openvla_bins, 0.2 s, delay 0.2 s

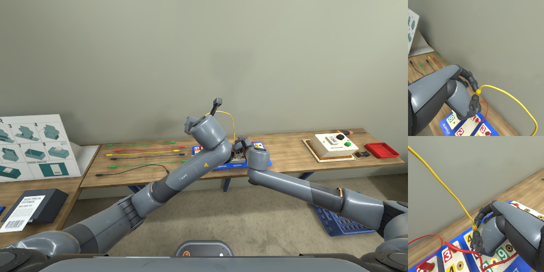R 152 51 717, -59 15 79, 68 -43 59, 0, tips 17 35 108, 25 55 109, 6 45 63, -14 43 56. L -3 -44 574, 41 3 91, 89 21 -41, 0, tips 17 -36 108, 25 -56 109, 6 -45 64, -14 -43 56. Base. Head 0 48. Camera 624, 0 -67 -74

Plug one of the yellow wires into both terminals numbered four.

128 130 130 128 128 128 1 129 132 125 128 125 125 128 128 128 128 128 128 128 128 128 128 128 128 1 128 128 128 128 128 128 128 128 128 128 128 128 128 128 128 128 128
